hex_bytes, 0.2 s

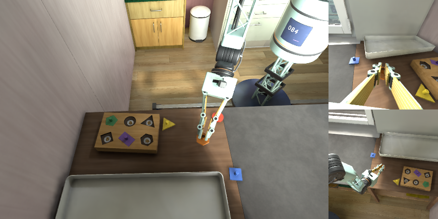R 132 689 340, -30 56 -77, -93 0 37, 12. Base. Camera 775, -4 83 56, 100 4 0

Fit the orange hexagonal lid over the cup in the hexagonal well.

8C3A1286A89F79F7A4F4E800800800
